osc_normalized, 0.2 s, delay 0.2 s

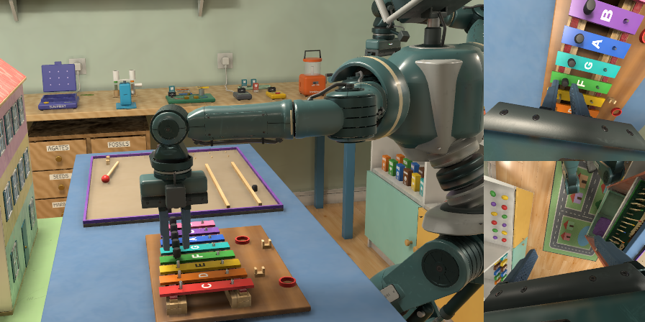R 339 -241 228, 0 0 -100, 0 100 0, 110. L 63 719 75, 0 0 -100, -51 -86 0, 23. Base. Camera -797 1327 505, 72 -64 -26, -67 -74 -2

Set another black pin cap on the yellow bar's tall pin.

[0.000, 0.000, 0.000, 0.000, 0.000, 0.000, -1.00, 0.264, -0.173, 0.043, 0.000, 0.000, 0.000, 0.59, 0.000, 0.000, 0.000]
